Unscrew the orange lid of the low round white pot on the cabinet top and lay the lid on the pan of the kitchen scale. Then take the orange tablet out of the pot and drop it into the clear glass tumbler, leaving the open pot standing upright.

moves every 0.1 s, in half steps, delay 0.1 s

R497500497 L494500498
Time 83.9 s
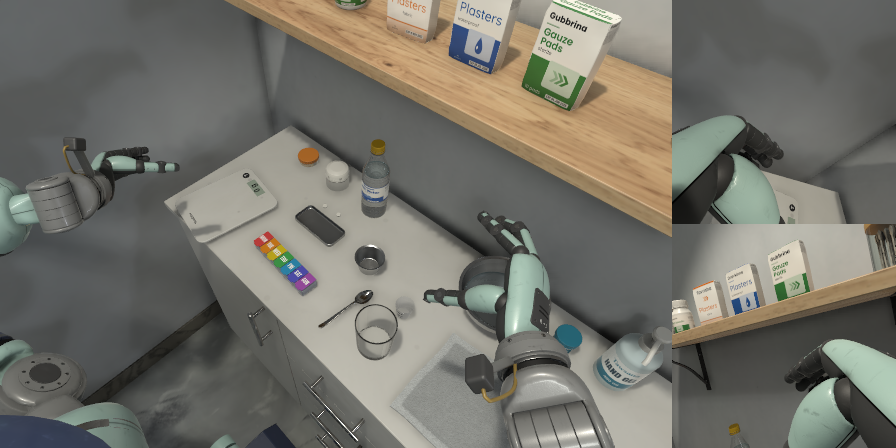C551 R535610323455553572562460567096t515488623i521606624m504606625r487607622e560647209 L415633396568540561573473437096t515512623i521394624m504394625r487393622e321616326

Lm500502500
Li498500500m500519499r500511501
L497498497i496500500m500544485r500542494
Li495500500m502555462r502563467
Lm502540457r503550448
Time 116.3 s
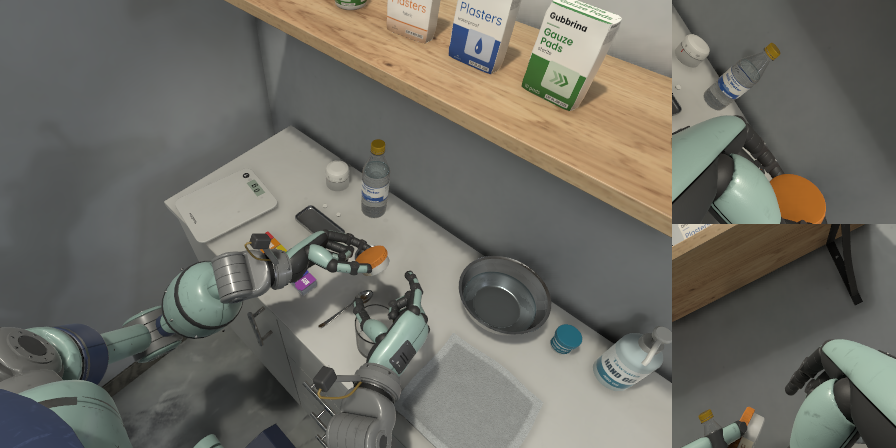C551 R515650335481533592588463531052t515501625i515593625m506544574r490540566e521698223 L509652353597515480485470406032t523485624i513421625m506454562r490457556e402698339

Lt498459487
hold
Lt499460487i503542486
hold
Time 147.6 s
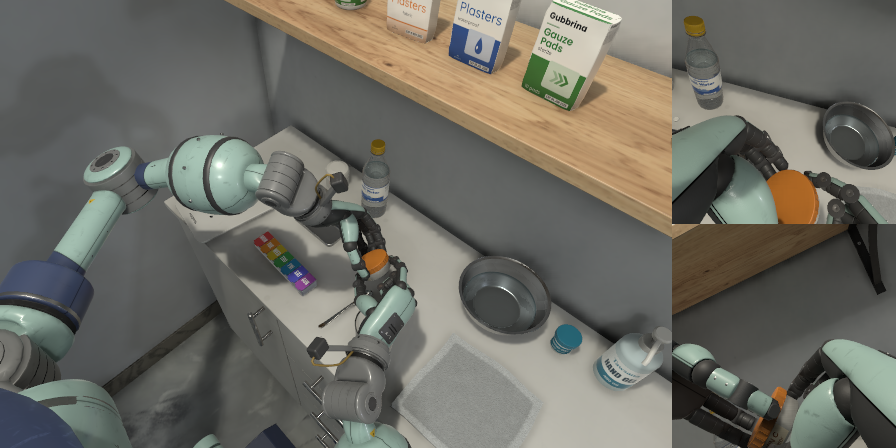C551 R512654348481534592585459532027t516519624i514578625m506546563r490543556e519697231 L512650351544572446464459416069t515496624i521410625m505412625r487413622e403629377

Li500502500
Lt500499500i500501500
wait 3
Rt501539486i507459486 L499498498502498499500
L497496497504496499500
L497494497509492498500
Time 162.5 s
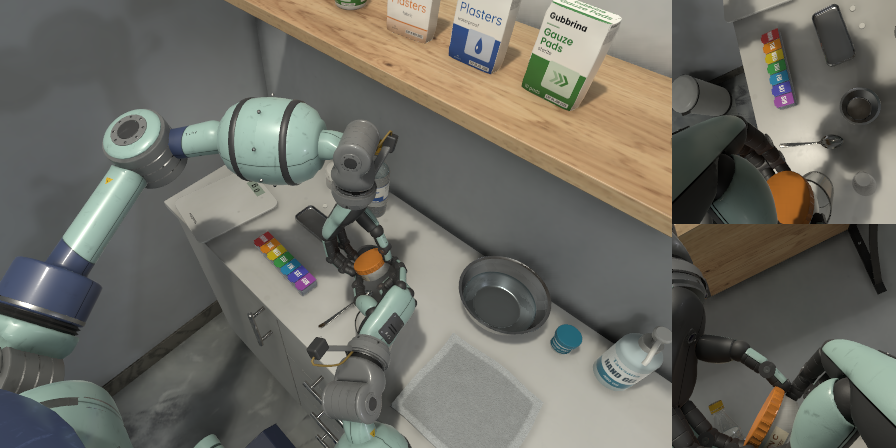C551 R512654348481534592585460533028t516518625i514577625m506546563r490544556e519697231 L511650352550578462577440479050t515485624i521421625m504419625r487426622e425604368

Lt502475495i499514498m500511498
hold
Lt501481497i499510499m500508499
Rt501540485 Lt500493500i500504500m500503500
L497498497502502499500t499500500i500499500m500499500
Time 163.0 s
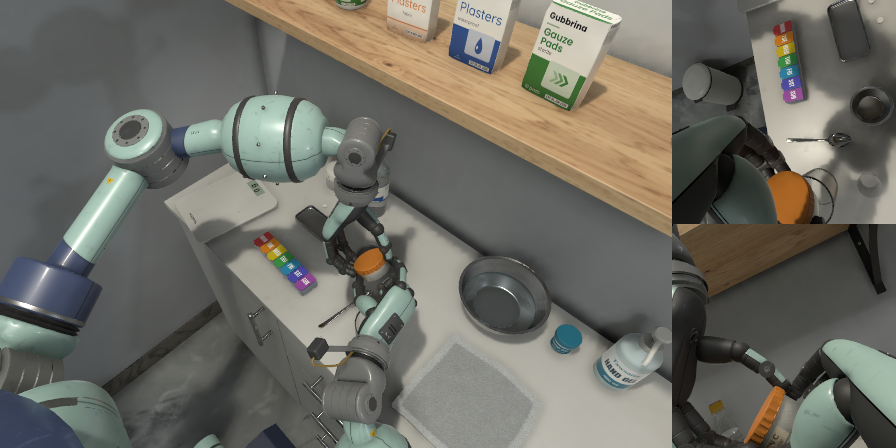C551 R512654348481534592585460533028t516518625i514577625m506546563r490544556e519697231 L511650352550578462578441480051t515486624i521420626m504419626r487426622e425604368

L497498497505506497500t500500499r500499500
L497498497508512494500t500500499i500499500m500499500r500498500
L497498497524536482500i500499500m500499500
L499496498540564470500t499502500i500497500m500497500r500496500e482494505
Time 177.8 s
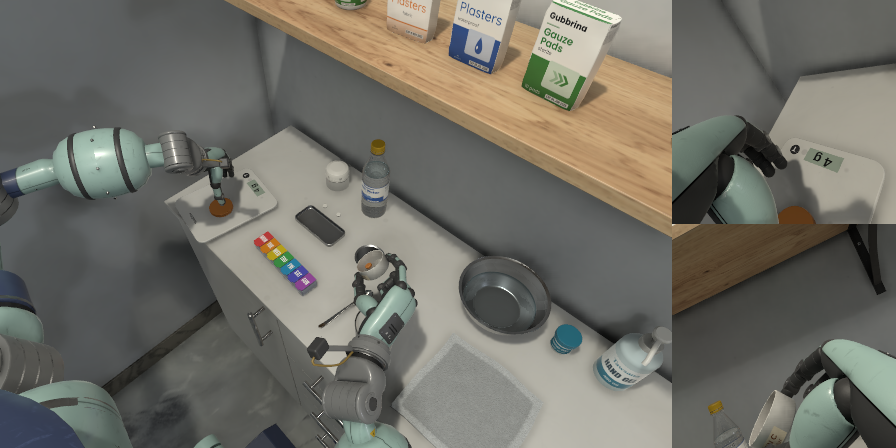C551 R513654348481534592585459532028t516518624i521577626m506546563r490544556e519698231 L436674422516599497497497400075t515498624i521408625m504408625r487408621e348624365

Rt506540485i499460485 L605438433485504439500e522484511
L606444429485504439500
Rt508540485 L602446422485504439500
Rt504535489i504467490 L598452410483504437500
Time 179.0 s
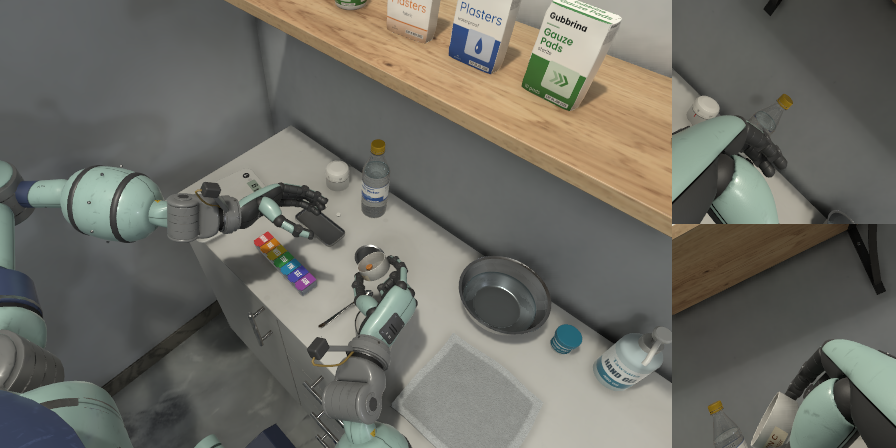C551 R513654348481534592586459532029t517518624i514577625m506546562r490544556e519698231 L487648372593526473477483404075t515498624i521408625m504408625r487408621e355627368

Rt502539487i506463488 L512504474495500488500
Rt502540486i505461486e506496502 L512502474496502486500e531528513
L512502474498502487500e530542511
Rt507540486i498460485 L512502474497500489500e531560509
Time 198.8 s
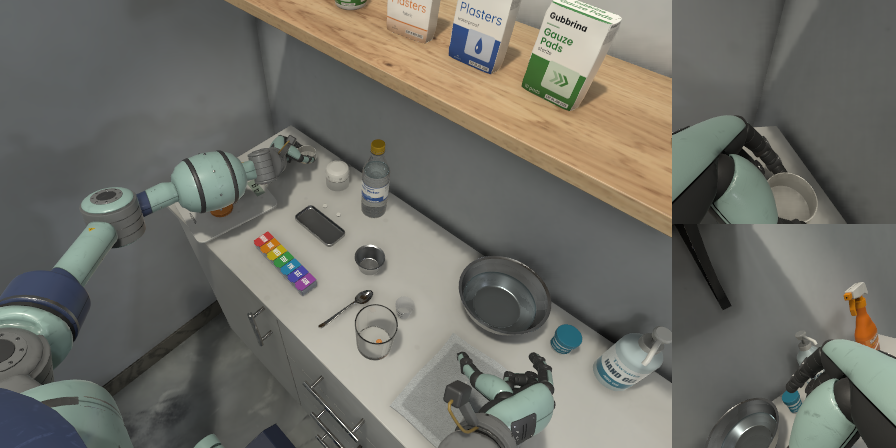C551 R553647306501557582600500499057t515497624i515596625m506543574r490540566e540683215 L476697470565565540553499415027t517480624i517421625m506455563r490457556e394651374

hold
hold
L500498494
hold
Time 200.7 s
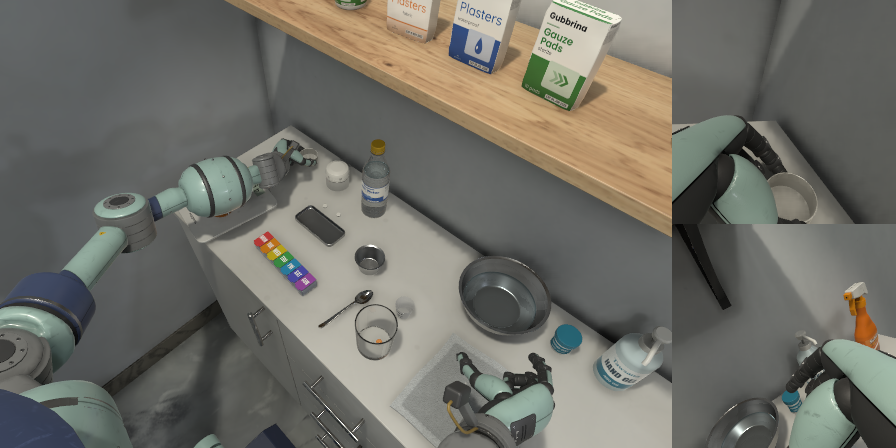C551 R553647306501557582600500499057t515497624i515596625m506543574r490540566e540683215 L476700471565564541553500415027t517480624i517421625m506455563r490457556e396653374

L497504495
L497504495
L497504495
L497504495
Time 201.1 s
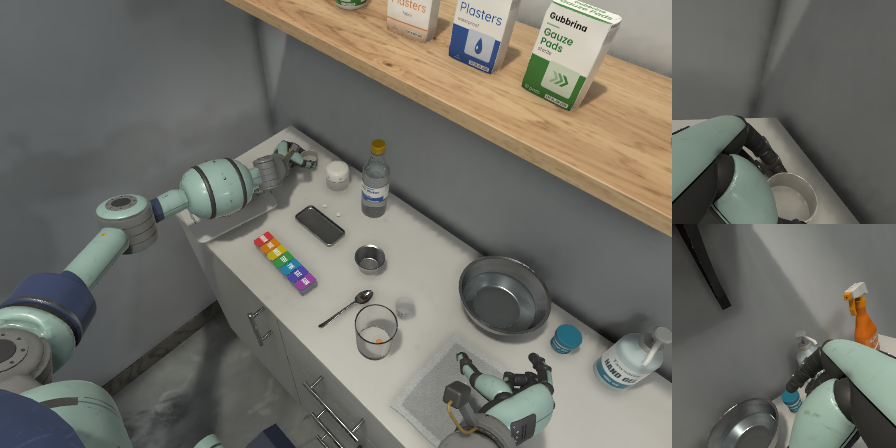C551 R553647306501557582600500499057t515497624i515596625m506543574r490540566e540683215 L476701471565564541553500415027t518480624i517421625m506455563r490457556e397654373

L497506495
L497498495
hold
hold
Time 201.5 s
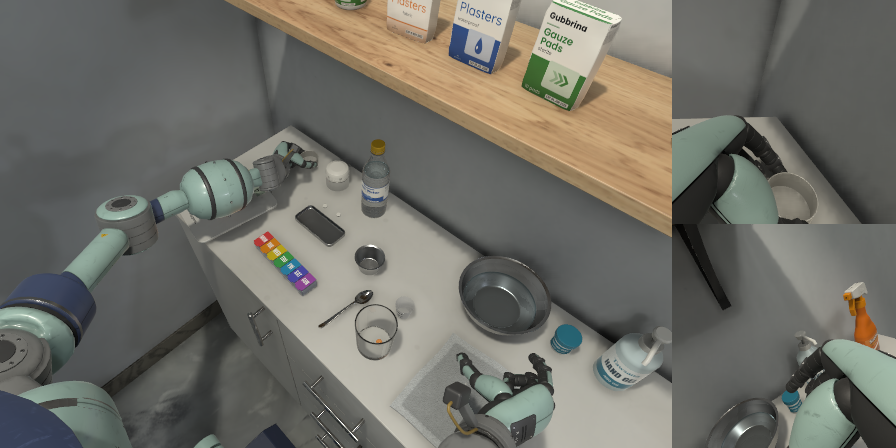C551 R553647306501557582600500499057t515497624i515596625m506543574r490540566e540683215 L476701471565564541553500415027t518480624i517421625m506455563r490457556e397654373

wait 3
Lt501469491i502532492
Lt500489498i500511499
Lt500501500i500499500
hold
hold
Lt500500499i501500500
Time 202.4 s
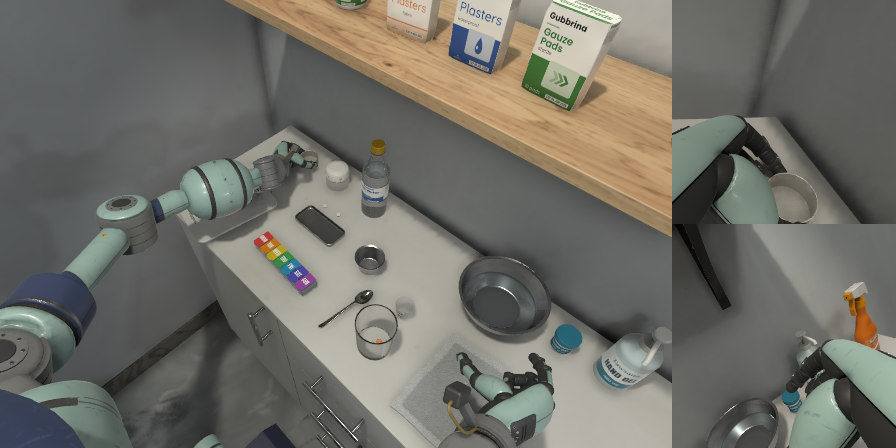C551 R553647306501557582600500499057t515497624i515596625m506543574r490540566e540683215 L476701471565564541553500415030t518483624i517419625m506455563r490457556e397654373

Lt500502500i500498500
Lt499507500i500493500m500501503r500501503
Lt498512500i499490500m500501507r500502506
Lt498512500i499489500m500502507r500503507
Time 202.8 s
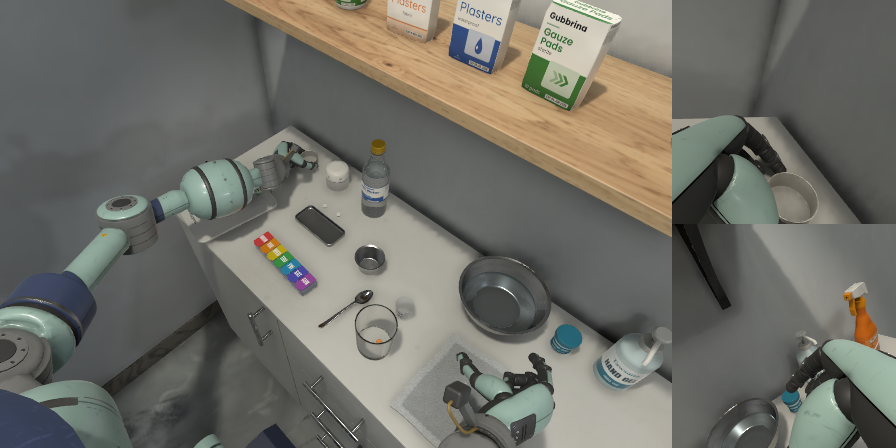C551 R553647306501557582600500499057t515497624i515596625m506543574r490540566e540683215 L476701471565564541553500415040t517489624i517412626m506456566r490458559e397654373

L497496495t498511500i499490500m500500506r500501505
Lt498510500i499490500m500500504r500500504
Lt499508500i499492499m500499503
Li500497500r500500502
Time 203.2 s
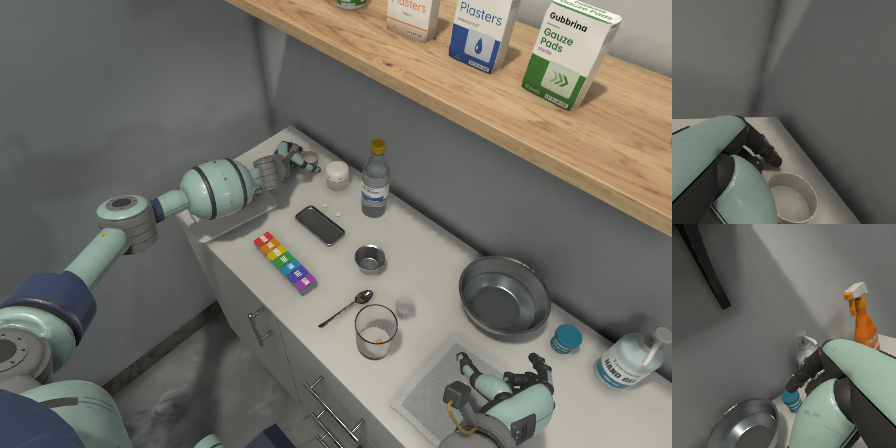C551 R553647306501557582600500499057t515497624i515596625m506543574r490540566e540683215 L476701471565564541553500415062t515504624i515398625m506457573r490459565e397654373

Lm500500501
Li500502501m500500501
Li500502500
Li500502500
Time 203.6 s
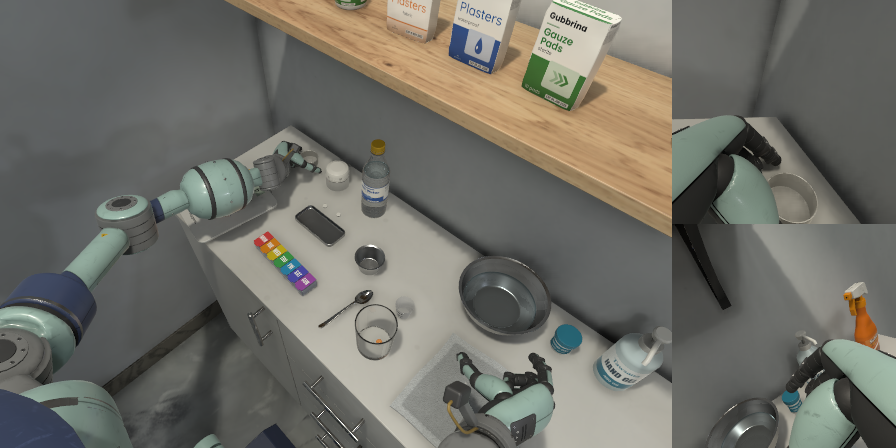C551 R553647306501557582600500499057t515497624i515596625m506543574r490540566e540683215 L476701471565564541553500415061t515505624i515400626m506457574r490459566e397654373

hold
hold
L493494494
L480480484
L465462471
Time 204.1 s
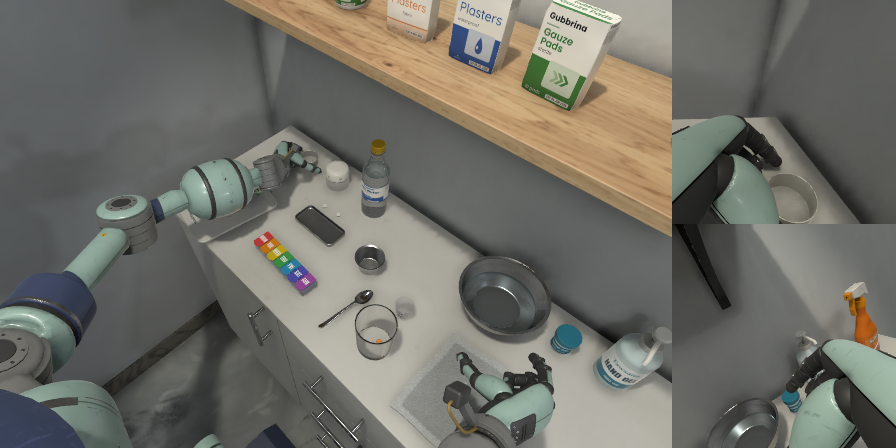C551 R553647306501557582600500499057t515497624i515596625m506543574r490540566e540683215 L476701470565564541553500415061t515505624i515401625m506456574r490459566e394653374

L453442455
L451430442
L456424429
L467422421e449466497
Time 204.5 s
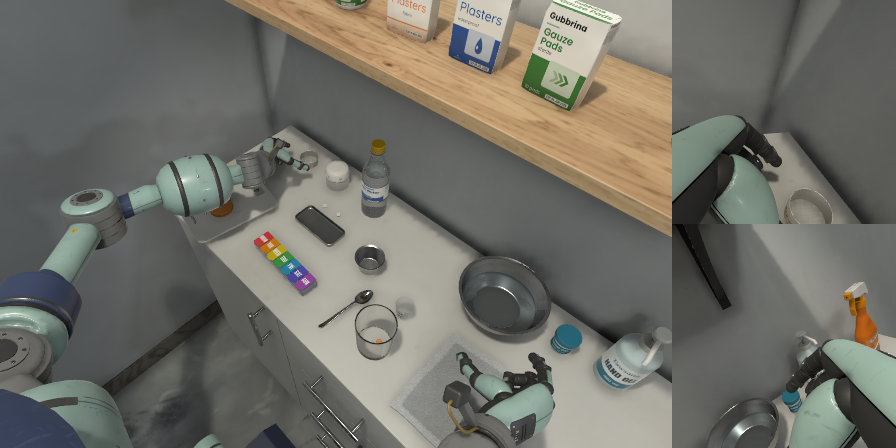C551 R553647306501557582600500499057t515497624i515596625m506543574r490540566e540683215 L467688461565564541553501415061t515505624i515401625m506456574r490459566e376647373

L474420417
L479420417
L480426419
L480428425
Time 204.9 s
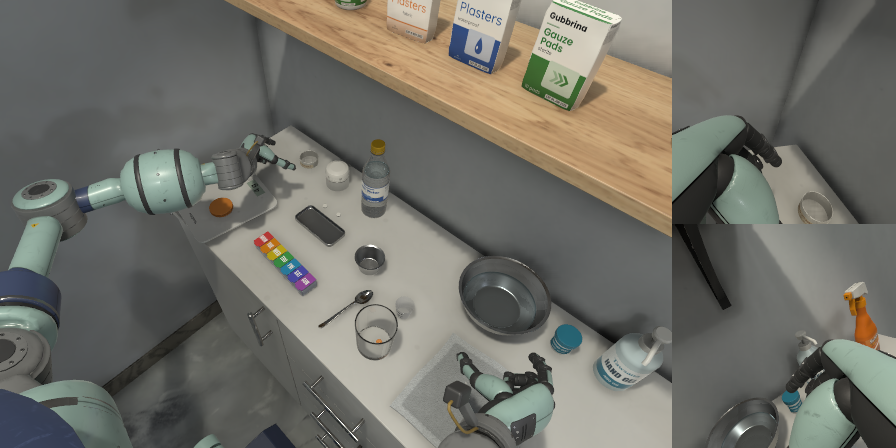C551 R553647306501557582600500499057t515497624i515596625m506543574r490540566e540683215 L461670442565564541553501415061t515505624i515401625m506456574r490459566e364640371

L485442437
L489456453
L493474473
hold
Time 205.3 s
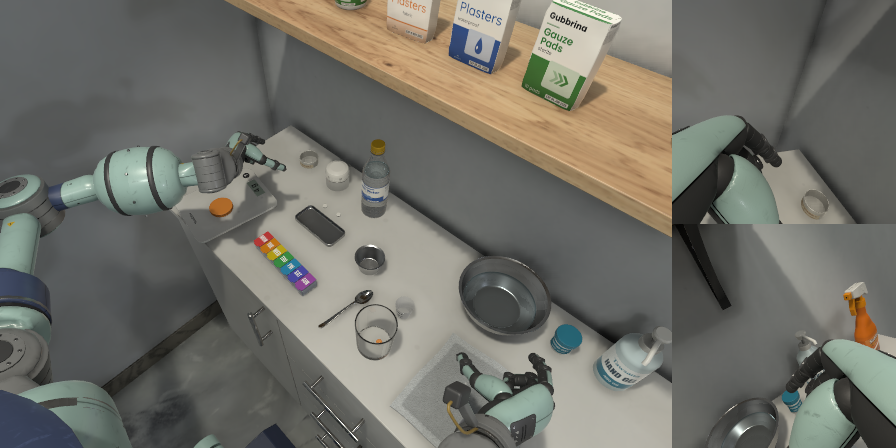C551 R553647306501557582600500499057t515497624i515596625m506543574r490540566e540683215 L459662432565564541553501415061t515505624i515401625m506456574r490459566e359637370

hold
hold
hold
hold
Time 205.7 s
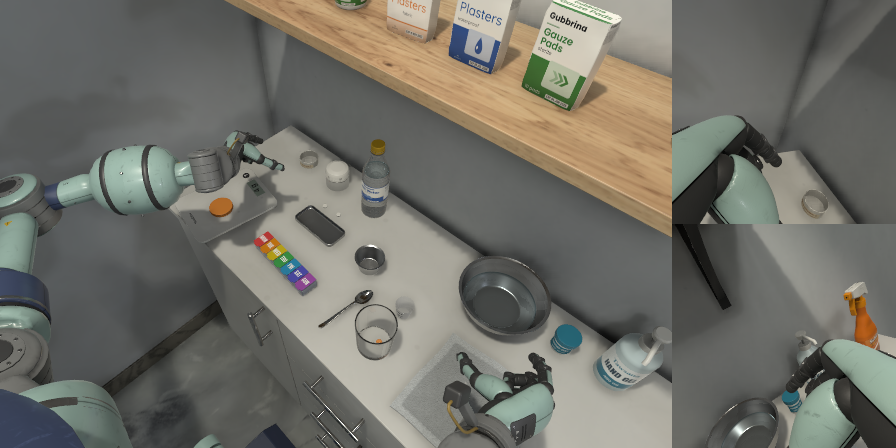C551 R553647306501557582600500499057t515497624i515596625m506543574r490540566e540683215 L459661432565564541553500415061t515505624i515401625m506456574r490459566e359637370

hold
hold
hold
hold
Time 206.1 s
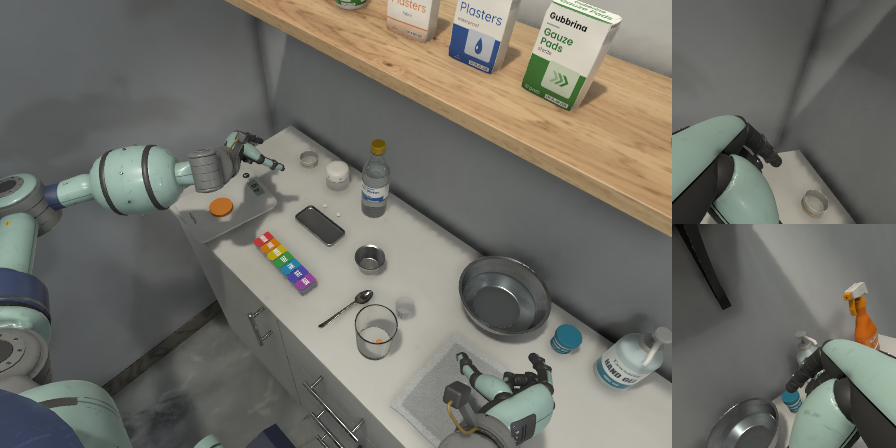C551 R553647306501557582600500499057t515497624i515596625m506543574r490540566e540683215 L459661432565564541553500415061t515505624i515401625m506456574r490459566e359637370

done
